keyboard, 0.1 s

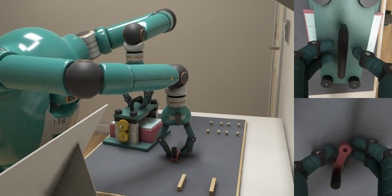R 80 455 1016, 0 100 0, 100 0 9, 30, tips 0 -24 146, 12 23 147, -12 24 147. L -44 345 1164, 0 100 0, -89 0 45, 29, tips 0 23 146, 12 -23 147, -12 -23 147. Base. Camera 1285, -1 27 96, 100 2 0

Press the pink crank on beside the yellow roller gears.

R> x10 thumb 0 1 0 L> z7
